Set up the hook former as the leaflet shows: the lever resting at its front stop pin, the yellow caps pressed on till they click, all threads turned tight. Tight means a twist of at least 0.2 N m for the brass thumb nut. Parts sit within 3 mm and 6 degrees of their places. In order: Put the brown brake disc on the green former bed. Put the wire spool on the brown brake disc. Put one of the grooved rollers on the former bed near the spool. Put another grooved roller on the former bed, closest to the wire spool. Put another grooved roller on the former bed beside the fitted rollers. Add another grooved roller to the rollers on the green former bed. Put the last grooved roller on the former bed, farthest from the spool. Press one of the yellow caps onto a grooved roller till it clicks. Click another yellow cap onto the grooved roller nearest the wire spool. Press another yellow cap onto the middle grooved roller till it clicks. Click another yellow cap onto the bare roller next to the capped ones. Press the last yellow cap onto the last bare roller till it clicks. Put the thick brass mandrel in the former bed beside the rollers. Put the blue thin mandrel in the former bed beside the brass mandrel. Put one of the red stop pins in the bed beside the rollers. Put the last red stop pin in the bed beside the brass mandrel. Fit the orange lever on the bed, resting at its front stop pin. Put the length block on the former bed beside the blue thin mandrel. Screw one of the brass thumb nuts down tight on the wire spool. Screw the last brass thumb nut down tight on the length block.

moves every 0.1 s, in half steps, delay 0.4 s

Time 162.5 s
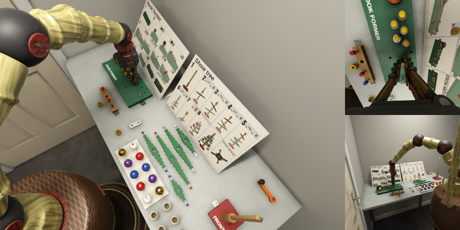C563 R451707401500600501589500545009e422574321

R498498499
R498498499
R499500498
R501502496
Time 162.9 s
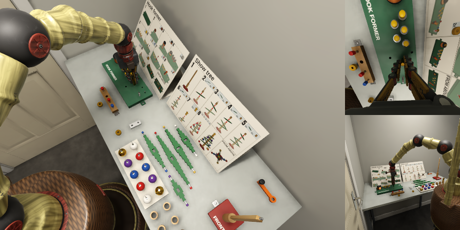C563 R451707401500600500589500545009e423574321

R501502496
R501502496
R499504498
R499504498
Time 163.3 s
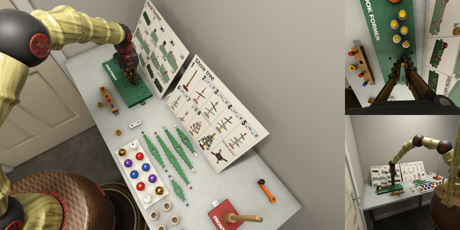C563 R450708402500600501589499545009e422575322

R499504498
R501502498
hold
hold
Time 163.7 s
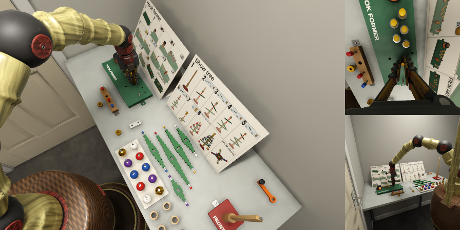C563 R450710401500600500589500545009e423576322

R501496498
hold
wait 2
R499496498500500500510
R499496498500500500509
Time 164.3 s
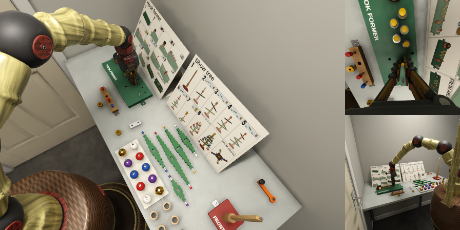C563 R450710402500600500589500545009e423576322

hold
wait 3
R501490496
R501472496502500499500
R498446491502500499510
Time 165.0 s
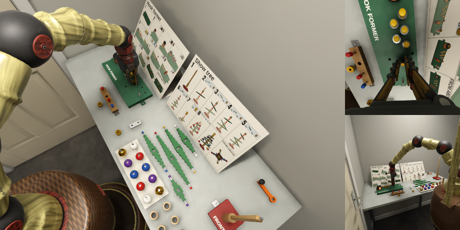C563 R450710402500600500589500545018e423576322

R487420478500502500500
R474416458500506500500
R463434440500510500500
R451462422498512501500
